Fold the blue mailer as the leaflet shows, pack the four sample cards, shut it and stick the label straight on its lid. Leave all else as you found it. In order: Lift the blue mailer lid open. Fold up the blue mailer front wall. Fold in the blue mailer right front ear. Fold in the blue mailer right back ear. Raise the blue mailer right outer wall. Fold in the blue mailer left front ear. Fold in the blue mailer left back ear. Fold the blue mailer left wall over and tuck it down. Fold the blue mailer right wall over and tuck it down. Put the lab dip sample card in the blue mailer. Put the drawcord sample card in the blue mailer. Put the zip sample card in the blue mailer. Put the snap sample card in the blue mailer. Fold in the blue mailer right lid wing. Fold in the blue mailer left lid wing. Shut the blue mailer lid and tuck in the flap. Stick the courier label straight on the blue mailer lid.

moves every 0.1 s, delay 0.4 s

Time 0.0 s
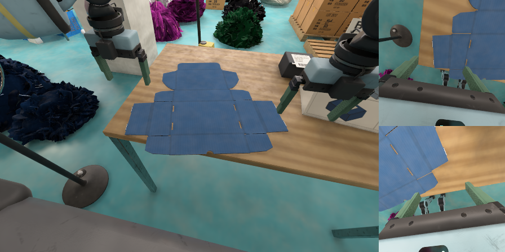C552 R577573315500600501598500480110e626530256 L460569345500600501598500480110e398527299 E512552

hold
E490499
E466495
E432490
E400485
E379483
E375482
E387484
E415488
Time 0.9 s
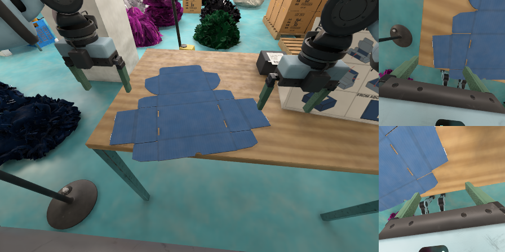C551 R561573326500600501600500497110e620531277 L441570336500600501600500497110e388527280 E502550

E450493
hold
hold
hold
hold
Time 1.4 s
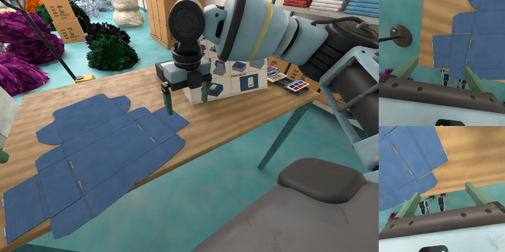C546 R499575341499600501584500554110e575532333 L394571282500600501584500554110e382529206 E468545

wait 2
R500499500 L500499500
R500493500e497510502 L500493500e498511503
R500483500e494515502 L500483500e498516507
R500477500e492512501 L500477500e501514508
R500478500501500500500e491505499 L500478500500500501500e502508508
R500479500e492501498 L500479500e503502508
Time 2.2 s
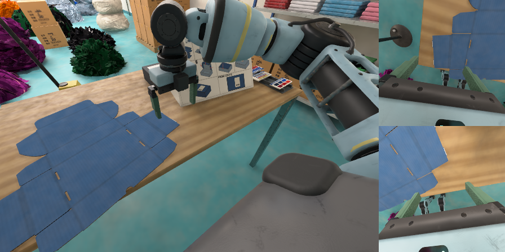C546 R494575341499600501582500558110e570532336 L391571276500600501582500558110e383529200 E465545

R500480500500500500500e492499498 L500480500500500500500e504499508
R500483500e492501497 L500483500e504501508
R500490500e494499497 L499490500e504497504
Re498499498 L500497500499500500500
R500501500 L500501500
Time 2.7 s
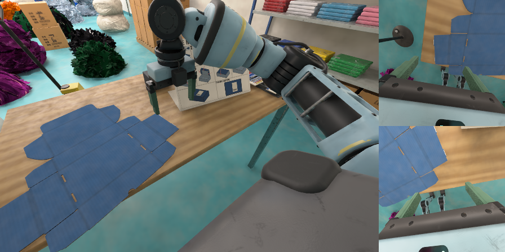C546 R492572343499600502582500558110e564547339 L390569279499600501582500558110e382544207 E465545

hold
R499498500500500500500
R500499500
R498502504501500501460 L504502503501500500500
R492508514504501503460e504492500 L512506512502501501500e501494504
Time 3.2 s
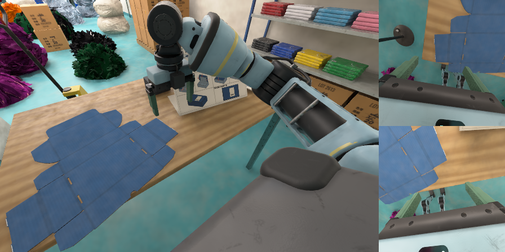C546 R492576344499600501582500558110e562554339 L389572280500600500582500558110e382550210 E465545

R486515526508502505460e506486501 L522511522503502502500e503487508
R481520537513503507460e503493500 L531515531504502503500e506485517
R477524544515504509460e499505500 L537519536505502503500e510493524
R474525547516503510460 L538519539506502503500e513501528
R473526547517503510460e493519498 L539521539506503503500e516507531
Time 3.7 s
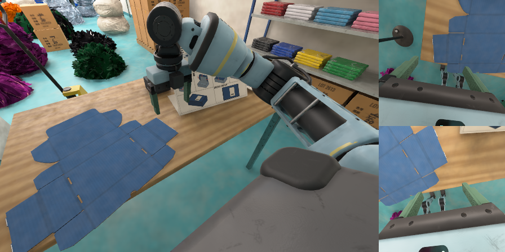C546 R490577347497600504582500557089e562552339 L391573282499600502582500557110e383549211 E465545

R473525547517504511469 L539520538506503503500
R474525547517504511500 L539520539506503503500
R476524546517503510500 L539520539506502503500
R478521540515503509500 L540520538506502504500
R483516531512503507500 L539520538506503504500
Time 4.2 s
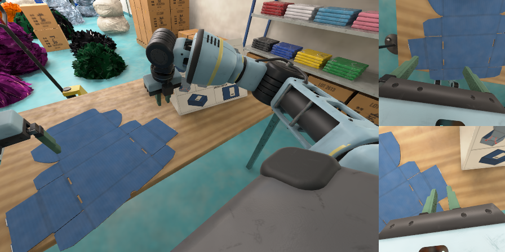C546 R477589370483594530585498552017e561555339 L410583301494599511584500554110e389547224 E465545

R489510521508502505500 L539520538506503503500
R495505510 L538519538506503503500
L535517534506502503500
L527514526505502503500
L517509517
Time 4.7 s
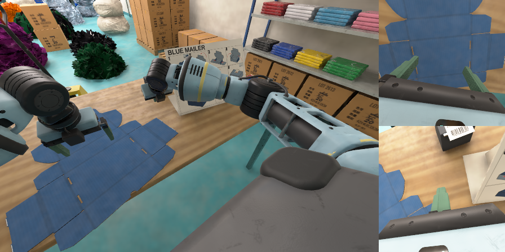C546 R465601392472579555589499546000e554564337 L432594322488597522587500549110e403552243 E465545

L507504508
L501501502501500500500
hold
hold
B501499502
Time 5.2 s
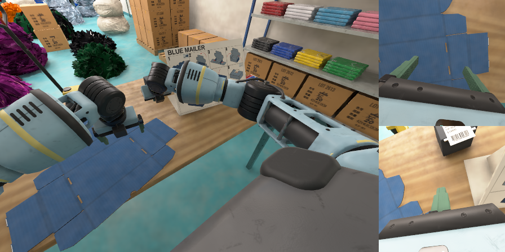C546 R464602394470576558589500546000e553565337 L448603338484594530589500546110e419557254 E465545

B505494512
B512487528
B520480543
R499502503500500500500 B526475554
B530471562
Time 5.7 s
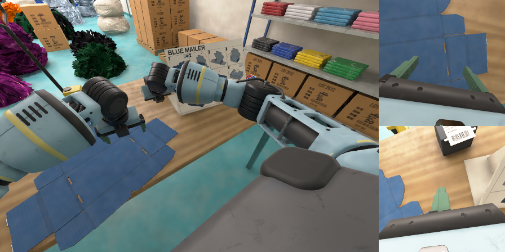C545 R464602394470576558589500546000e552565338 L449603339484594531589500546110e419557255 E465545

B531470565
B530471564
B527474558
B522479548
B515485534
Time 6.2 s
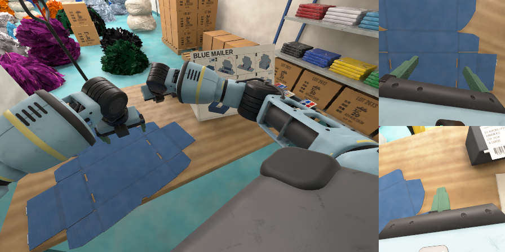C546 R464602394470576558589500546000e550565340 L449603339484594531589500546110e419557254 E465545

B508492518
hold
hold
hold
hold
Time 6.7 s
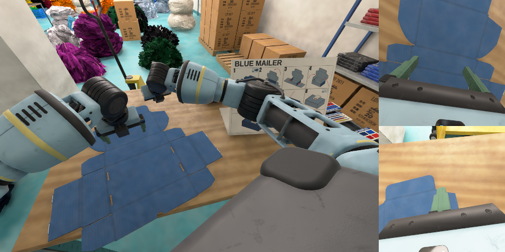C546 R464602394470576558589500546000e553565336 L449603339485594531589500546110e419557254 E465545

hold
hold
hold
E502500
E519504
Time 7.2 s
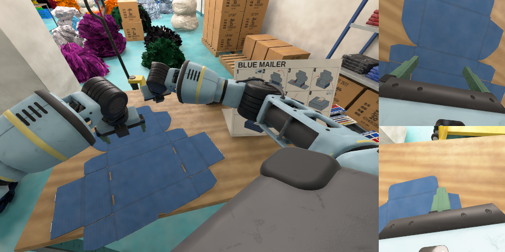C546 R464602394470576558589500546000e553565337 L449603339484594531589500546110e419557255 E465545

E546510
E571516
E580518
E566515
hold
hold
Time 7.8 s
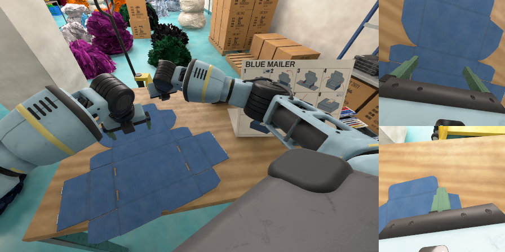C546 R475602397474576560592500539000e560565333 L456603343487594532592500540110e421557261 E469546

hold
hold
hold
hold
hold
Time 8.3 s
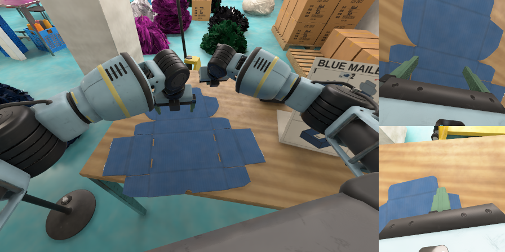C550 R527601399494576565600500510000e588563312 L492601353497594534600500510110e434555285 E487550

R500510507 L500515501
R500520514 L501530501
R499531521 L501537501
R499534525501500500500 L501534502500501500500
R498532521 L500529501
R498526514 L500523500
R497520507 L500520500e502507499
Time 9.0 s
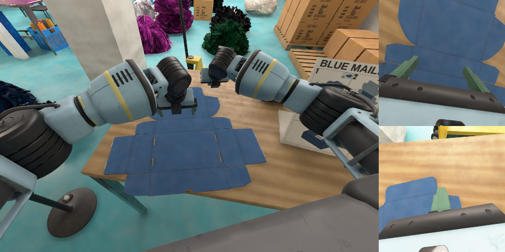C550 R528605402494576565600500509000e586565312 L493608353497594534600500509110e435559285 E487550

R496516503 L500519499
R498511501 L500521499
hold
hold
R496506501
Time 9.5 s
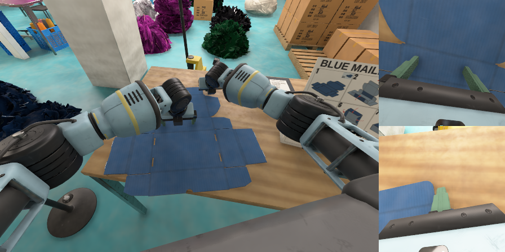C550 R527620411494575565600500509000e574571312 L494621354497594535600500508109e437566284 E487550

R492504501
R488502501
R487500501
R492495502499500498500
R493488502499500496500
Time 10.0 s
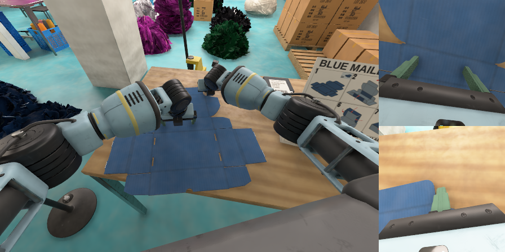C550 R526621412495575566600499509000e573571313 L494621355497593536600500508109e436566285 E487550

R492482501499499496500e494485504
R493479499498499498500
R493476497497499500500
R493475496497499500500
R493474494497499501500
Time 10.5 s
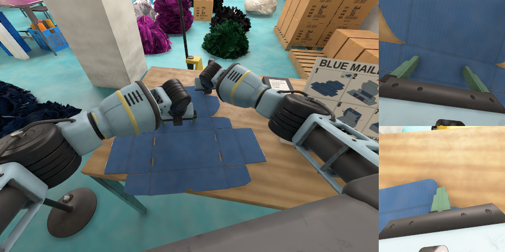C550 R523618411499576565600495508000e568569313 L493620354497593536600500509109e436566285 E487550

R493474492497499501500
R493474491497499501500
R493476489497499501500
R493476487497499501500
R494477486496499502500
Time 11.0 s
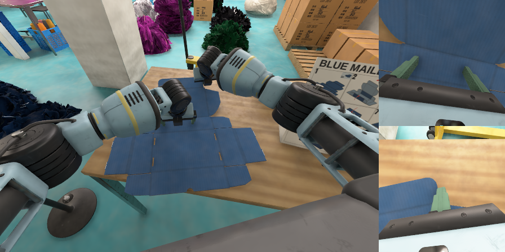C550 R523606409502578562599492508000e570563315 L493621354497593536600500510109e436566285 E487550

R498480486496500501500
R502485490
R500500502e501495500
R499517515501500500500
R498528520503500500500
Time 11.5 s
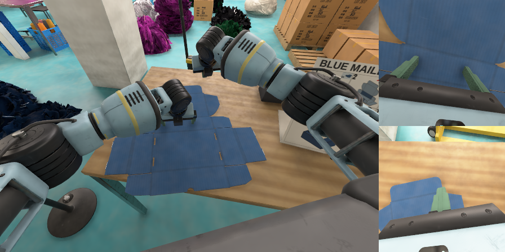C550 R522592401501582557599493509000e575556316 L494621355497593536599500510109e437566285 E487550

R499533521504500501500
R503535520505500502500
R505535517505499504500
R507535514505499508500
R509534512505500511500
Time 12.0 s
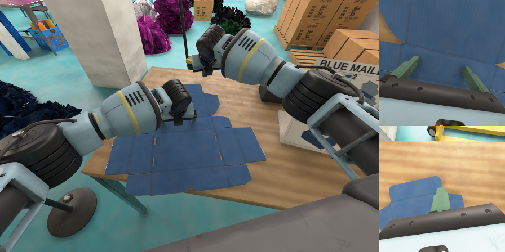C550 R521595404501581558599493509000e573557316 L493621355497593536599500510109e437566285 E487550

R506530509504501512500
R502524507503501511500
R501515505502500507500
hold
hold
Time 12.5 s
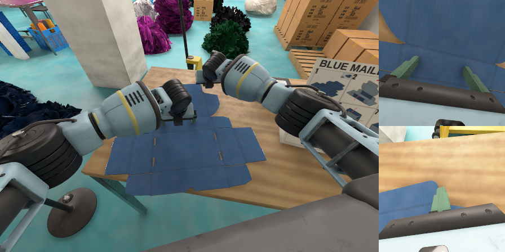C550 R524615412490575566599506509000e574570313 L493621355497593536599500510109e436566285 E487550

hold
hold
hold
R500503502
R500504503
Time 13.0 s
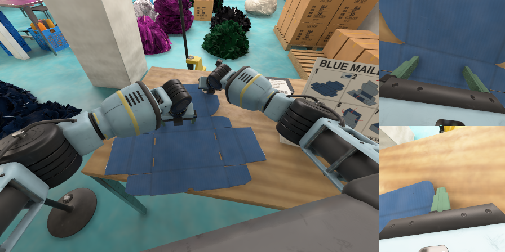C550 R524619413484572568599514509000e575573312 L493621355497593536599500510109e437566285 E487550

R499504503
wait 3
L501509498497501500500
L500496498
L500484496499501500500
L499474492502502500500
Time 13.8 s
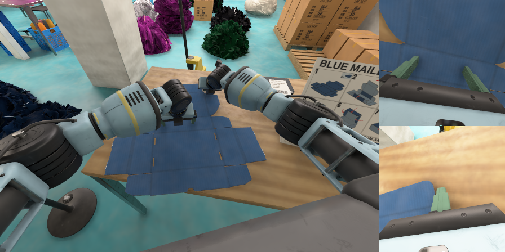C550 R524620413484572567599514509000e574573312 L493621355497593536599500510109e437566285 E487550

R500500499 L498482480506506499500
L497494469509509499500e462503491
L497501461510511498500e459505488
L497501454511514498500e457506484
L497501449513515498500e459509481
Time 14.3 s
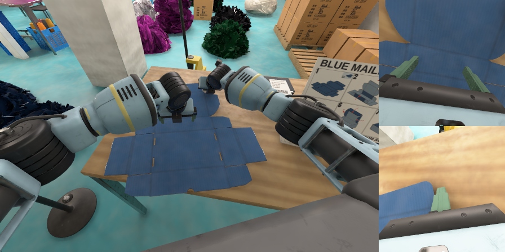C550 R524620413484572567599514509000e574573311 L493613349499592539600499506110e430563284 E487550

L497501446514516498500e461510479
L496501441515517498500e462511476
L496502443515516497500e466514474
L498504455512513497500
R498501501499499506500 L499510471507509499500
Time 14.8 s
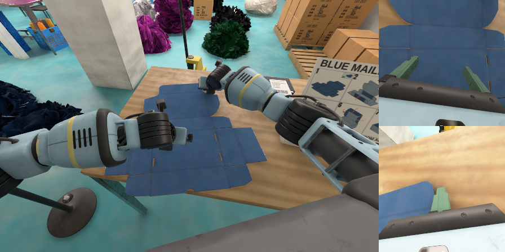C550 R524620413484572567599514509000e575573311 L491613327512582556598497482110e412566277 E487550

R492501505497498518500e501501499 L500517487503504500500
R490497506495499525500 L500521496
R491486504496499523500 L500521500
R494478500497499518500 L500517499
R495472497497498515500 L498515498
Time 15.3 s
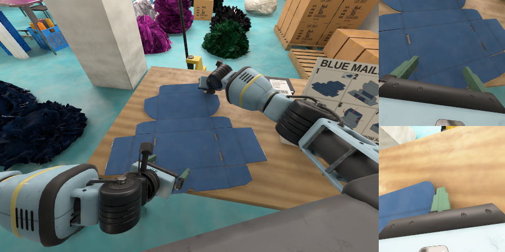C550 R523620413478572566597521510000e575573311 L490616303530568567591500459110e397573265 E487550

R495469493496497513500
R496464487494497513500
R497457479492495512500
R498452470491493509500e529487498
R499451461489490506500
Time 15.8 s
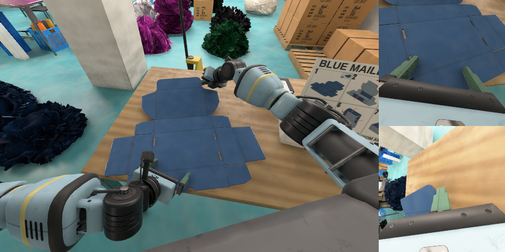C550 R520610414451563560583555509000e578573311 L490620304531565569591500459110e396578263 E487550

R500454454487488503500
R500459448485486500500
R500464443484484498500
R501469439484483496500e513482499
R502475436483484494500
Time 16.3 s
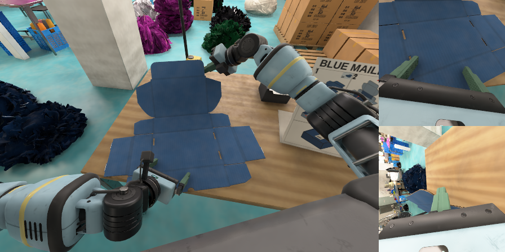C550 R520585398434563542571570508000e592568310 L490620303531565569591500459110e396578262 E487550

R503482434483484492500
R504489432483485490500
R505496432484487489500
R506504433486489488500e509499496
R506512434487490488500e512500494
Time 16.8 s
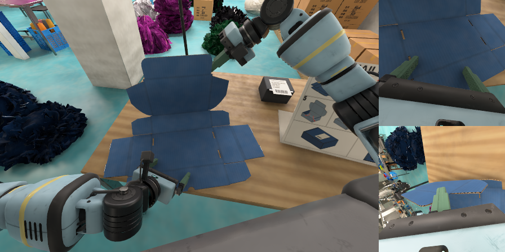C550 R521567365433574503574567508000e601559308 L490620303531565569591500459110e396578262 E487550

R506520437489493488500
R506528441491495489500
R505535446492495490500
R504535455493496491500
R503530467495497493500
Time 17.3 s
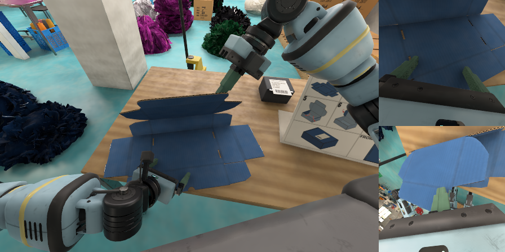C550 R524568327452583471585552509000e607558306 L490620303531565569591500459110e396578262 E487550

R503521480497498495500
R502511492498499497500
R500503500499500499500
hold
hold
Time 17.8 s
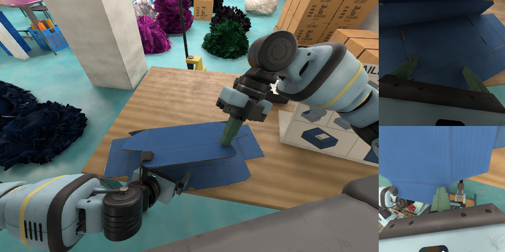C550 R527585303469585459592539510000e612564302 L490620303531565569591500459110e396578262 E487550

hold
hold
R499500501
R499499501
hold
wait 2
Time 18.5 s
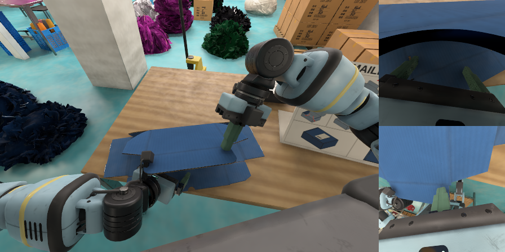C550 R527586302470585458592537510000e612565301 L490620304531565569591500459110e396578262 E487550

R499490513501501502500
R498479527503502504500
R497469539505503505500
R498464547506503506500
R504466554507503505500e491479509
R511474555509503503500 L498513500
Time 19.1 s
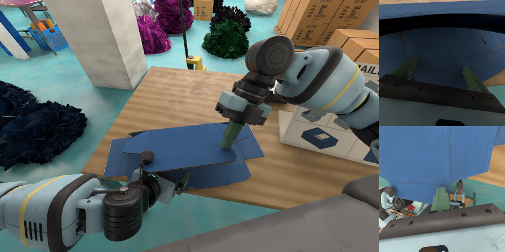C550 R527584303469585458592538510000e612565302 L490620304531565569591500459110e396578262 E487550

R513485540512499499500 L497501502493498503500e503489508
R512498518514492495500e504486499 L495487505490495504500
R507513486516484492500e511489495 L492475514486490503500
R501525459516477490500e509498495 L487472518481484503500
R493533452515473489500e499506500 L485479520478481503500
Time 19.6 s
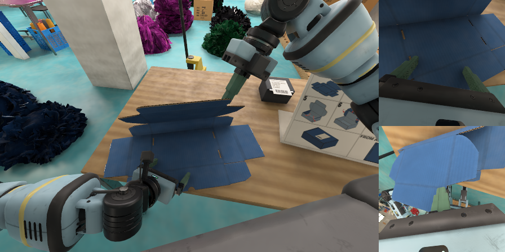C550 R528567329459587471589545510000e607555306 L490620303531565569591500459110e396578262 E487550

R487538457513472489500e491503505 L485489521476479502500
R483541462511471490500e482501509 L485494521476478501500
R483539466509471490500e477505511 L485494520477478501500
R485532472507476492500e475508510 L486494518478480502500
R489524479506483494500e480503508 L489494516480482501500
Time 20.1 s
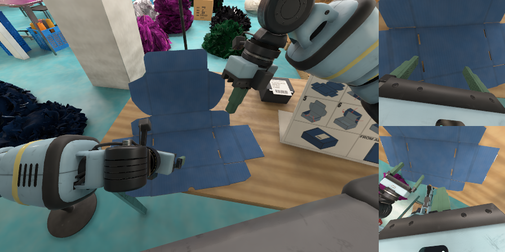C550 R530575319479597487583524549000e609552306 L485610310513585552598496481110e401565271 E487550

R494514489503491497500e490499505 L494496510488489500500
R498504497
hold
hold
hold
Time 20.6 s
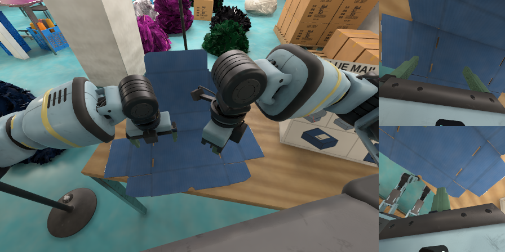C550 R522595302500600500552500585000e597554311 L477606321498599511597499524110e411559278 E487550

hold
R500500499 L500501500
hold
R501500499500499500500 L500501500
hold
hold
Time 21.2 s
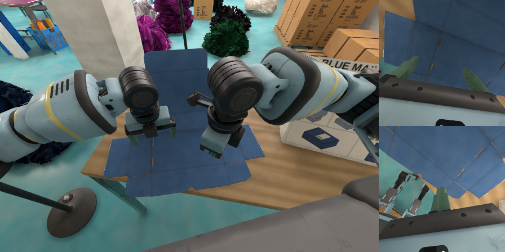C550 R522594301500600500551500586000e597553310 L477605322498599510597500525110e411559278 E487550

hold
B499500495
B497500481
B495500464
B493500454
B493500456
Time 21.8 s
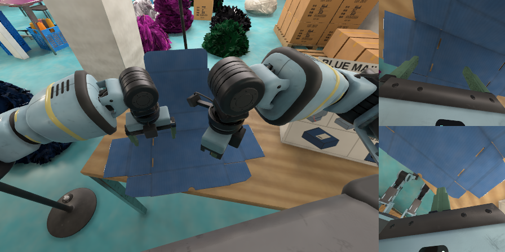C550 R522594301500600500551500586000e597553310 L477606322498599510597500525110e411559278 E487550

B495500470
hold
hold
R494509495500493500500 L496512506497499499500 B500500500
R489519489500486500500 L493523510494497498500
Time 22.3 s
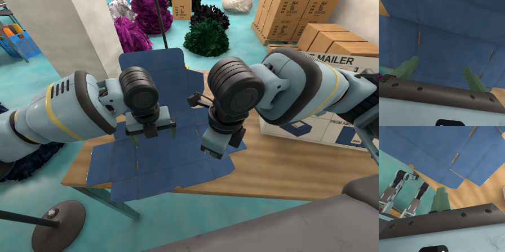C550 R522594301500600500551500586000e597553311 L477606322498599510597500525110e411559278 E487550

R483528484500479500500 L492528509493497498500
R479534481500475500500 L493527508494498499500
R478536479500473500500 L496525505
R479535480499474500500 L499521503499499500500
R483530483499479501500 L499519500
